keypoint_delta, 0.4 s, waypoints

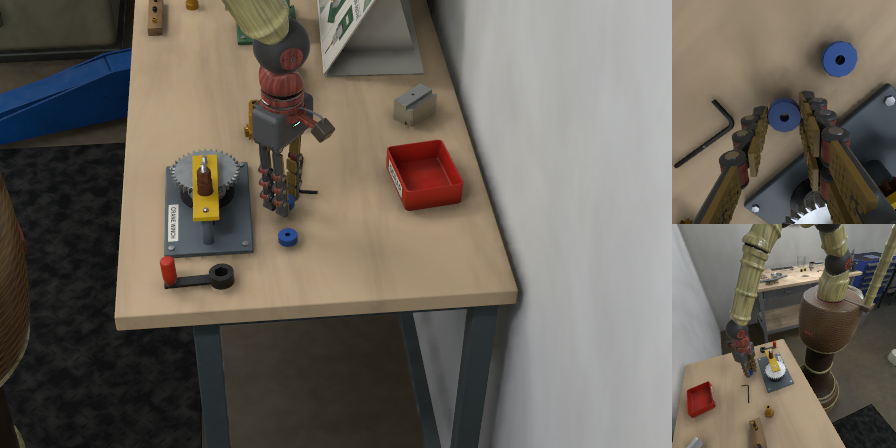R -73 1142 1369, -1 100 -1, -60 -1 -80, 29. Camera 1181, 1 66 75, 100 -1 0

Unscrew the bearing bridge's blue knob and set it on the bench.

R500504500494500493505500508
